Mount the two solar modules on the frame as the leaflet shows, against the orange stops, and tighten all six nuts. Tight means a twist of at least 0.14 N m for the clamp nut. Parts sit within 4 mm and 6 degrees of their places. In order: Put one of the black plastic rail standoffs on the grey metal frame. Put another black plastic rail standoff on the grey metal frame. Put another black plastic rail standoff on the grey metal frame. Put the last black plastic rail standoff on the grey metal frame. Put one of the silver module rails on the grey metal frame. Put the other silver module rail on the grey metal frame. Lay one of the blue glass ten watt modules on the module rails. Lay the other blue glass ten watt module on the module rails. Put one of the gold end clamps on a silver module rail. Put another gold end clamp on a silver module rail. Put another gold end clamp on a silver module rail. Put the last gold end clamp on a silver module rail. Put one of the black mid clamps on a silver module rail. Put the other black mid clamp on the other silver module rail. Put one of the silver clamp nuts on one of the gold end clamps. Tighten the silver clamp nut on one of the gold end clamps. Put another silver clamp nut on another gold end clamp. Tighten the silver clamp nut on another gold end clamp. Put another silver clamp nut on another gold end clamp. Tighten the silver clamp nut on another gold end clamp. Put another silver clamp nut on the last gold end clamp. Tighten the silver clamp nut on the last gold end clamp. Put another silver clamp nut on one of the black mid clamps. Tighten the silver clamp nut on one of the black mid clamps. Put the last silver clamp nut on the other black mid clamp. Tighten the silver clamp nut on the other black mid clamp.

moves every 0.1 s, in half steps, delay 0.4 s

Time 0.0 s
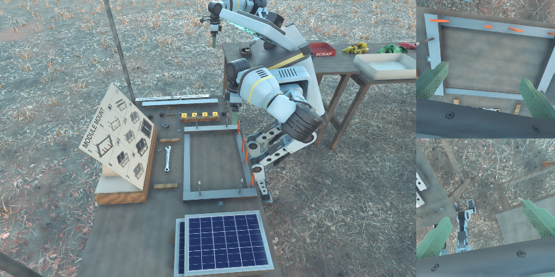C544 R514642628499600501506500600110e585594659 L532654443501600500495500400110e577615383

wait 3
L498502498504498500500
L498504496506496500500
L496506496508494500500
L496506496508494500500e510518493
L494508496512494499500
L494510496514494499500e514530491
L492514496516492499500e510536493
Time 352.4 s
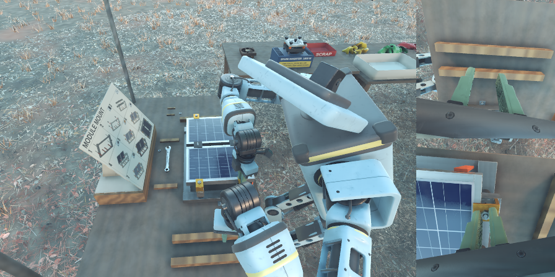C544 R536683378500600500525500403012e526625455 L521670314500600500401500510034e558641251

R500502500500614500500
R500502500500614500500
R500502500502612500500e500486498
R500502500502612498500
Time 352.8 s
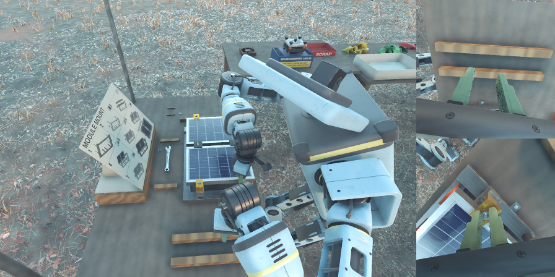C544 R536683378499600500445499416012e526623455 L521670314500600500401500510034e558640251

R498502500500612500500e504482496
R498502500500614500500
R498502500500614500500
R498502500500614500500e504482500
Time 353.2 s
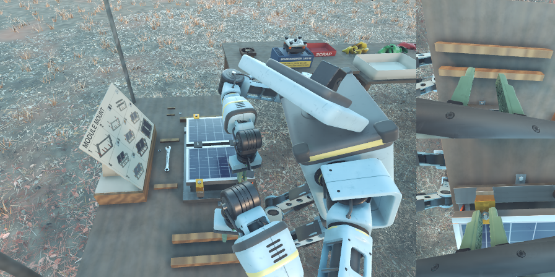C544 R536683378499600500401499485012e527619454 L521670314500600500401500510034e558641251

R498502500500614500500
R498502500502612500500e506476496
R498502500500612500500
R498502500500612500500
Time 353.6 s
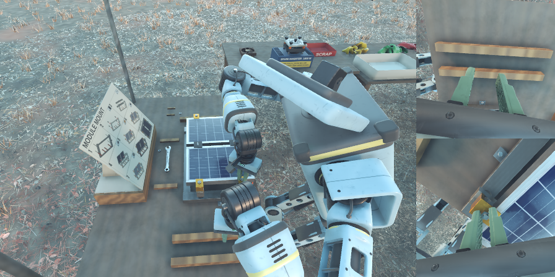C544 R536683378499600500422500563012e528616454 L521670314500600500401500510034e558640251

R498502502500614500500e506480498
R498502502500614500500
R498502502502614500500e510470493
R498502502502604500500
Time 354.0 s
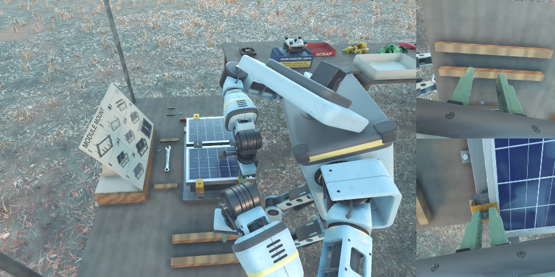C544 R536684378499600500494500600012e529612453 L521670314500600500401500510034e558641251

R498502502500568500500
hold
hold
hold
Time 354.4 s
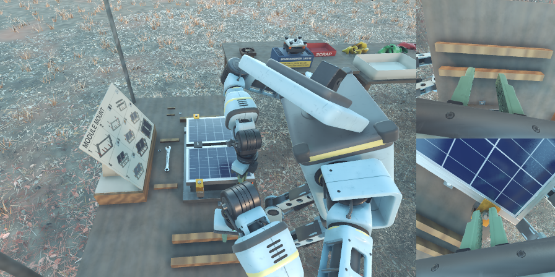C544 R536684378500600499570500571012e530607452 L521670314500600500401500510034e558641251

R500500500500500500500
hold
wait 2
R498500502500452500510
R498500502500406500509
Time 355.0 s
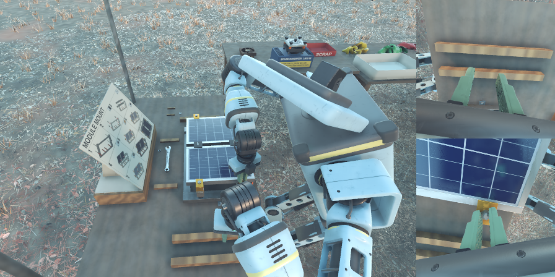C544 R536684378500600499588500547012e531605451 L521670314500600500401500510034e558641251

R498500500500388500500e492522504
R500500500500388500500
R500500500500388500500
R500502500500388500500e494520504
R500500500498388500500
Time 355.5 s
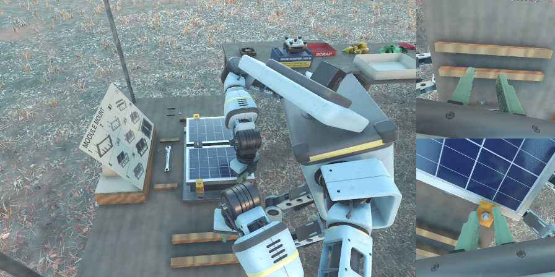C544 R536684378500600499568500573021e530608452 L521670314500600500401500510034e558641251

R500500500500386500500
R500500500500386500500e496516502
R500500498500388500500
R500500500500388500500
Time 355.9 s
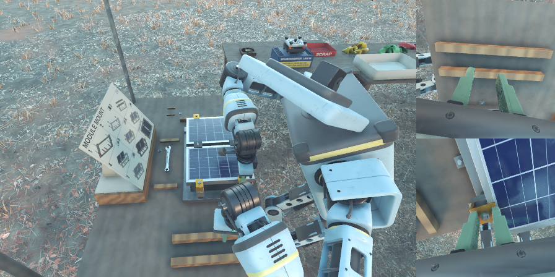C544 R536684378500600500492500600021e529612453 L521670314500600500401500510034e558640251

R500500500500388500500e496516502
R500500500498388500500
R500500500498386500500
R502500500500386500500e498512500
